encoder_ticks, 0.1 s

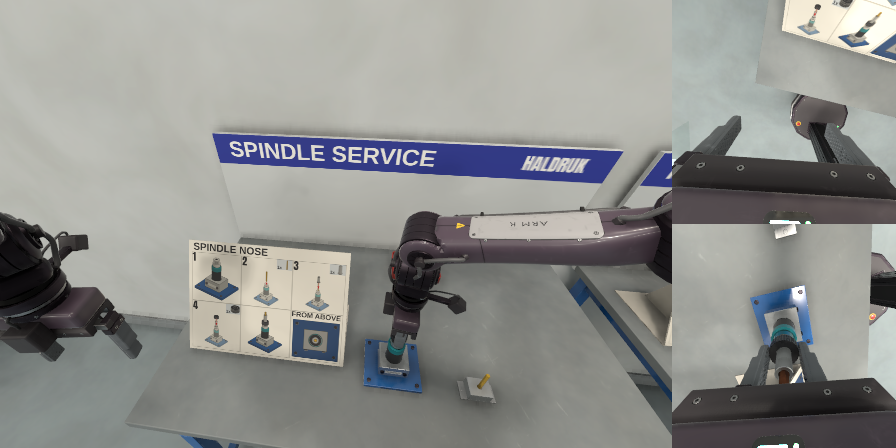R joints 106 34 -121 103 -66 8 84, 468 -157 154, 0 0 -100, -96 28 0, 37. L joints 0 131 0 127 -63 32 135, 362 363 314, 0 0 -100, 0 -100 0, 110. Torso joints 839. Base. Camera 142 -1 714, 80 -3 -60, -3 -100 0
3254,2439,673,3224,1298,2136,2999,37,2052,3538,2051,3491,1333,2413,3581,110,839,0,0,2048

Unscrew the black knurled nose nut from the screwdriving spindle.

3288,2423,626,3230,1334,2157,2706,0,2052,3539,2052,3490,1333,2414,3581,110,838,0,0,2048
